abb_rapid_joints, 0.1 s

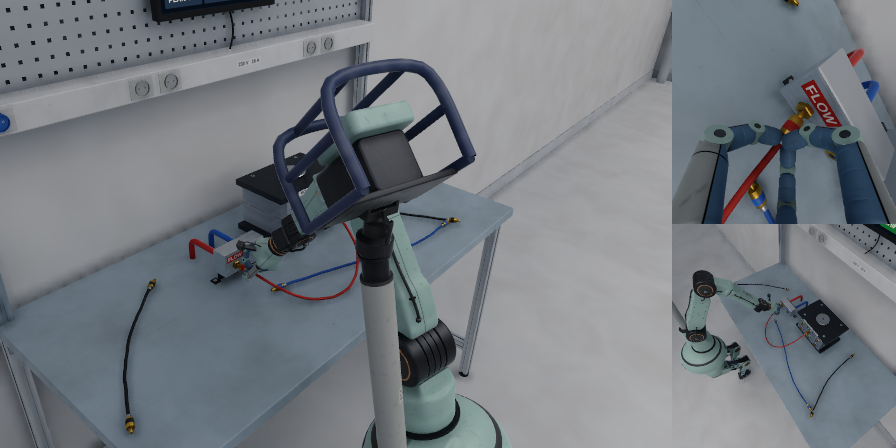R joints 20 17 116 94 19 -37, 545 -133 68, 66 6 -75, 29 -94 18, 4, tips 0 -11 133, 6 4 128, -8 10 133. Torso joints 201. Base. Camera -363 863 1009, 46 -73 -51, -83 -55 4
MoveAbsJ [20.3,16.5,115.6,93.8,19.2,-36.9], vmax, fine, tool0;
g_MoveTo 4.4;
Set_thumb [0.0,-11.3,132.8];
Set_index [5.6,3.5,127.8];
Set_middle [-8.2,9.7,133.4];
Set_torso [201.4];
Set_base [0.0,0.0,0.0];

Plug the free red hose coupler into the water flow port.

MoveAbsJ [20.3,16.7,115.3,93.5,19.1,-36.5], vmax, fine, tool0;
g_MoveTo 0.0;
Set_thumb [0.0,-5.4,128.6];
Set_index [5.7,3.7,128.4];
Set_middle [-2.5,1.7,127.6];
Set_base [0.2,0.0,0.0];
